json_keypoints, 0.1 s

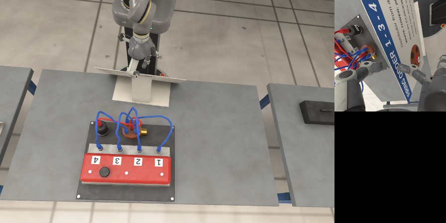R 414 108 280, 17 2 -99, -93 32 -16, 37, tips 0 -31 158, 30 125 157, 0 29 160, -30 124 157. Base. Camera 955 244 1055, -43 2 -90, -18 98 11
{"arm": {"points": [393.9, 105.4, 398.6, 440.8, 98.5, 284.8, 387.8, 116.9, 276.0], "thumb": [0.0, -30.9, 157.6], "index": [30.3, 124.6, 157.1], "middle": [0.0, 29.2, 160.0], "ring": [-30.3, 124.5, 157.2]}, "base": [0.0, 0.0, 0.000]}

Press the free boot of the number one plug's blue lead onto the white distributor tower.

{"arm": {"points": [393.6, 105.5, 387.9, 440.6, 98.5, 274.0, 387.4, 116.9, 265.2], "thumb": [0.0, -30.8, 157.7], "index": [30.3, 124.1, 157.6], "middle": [0.0, 29.3, 160.6], "ring": [-30.3, 124.2, 156.5]}}
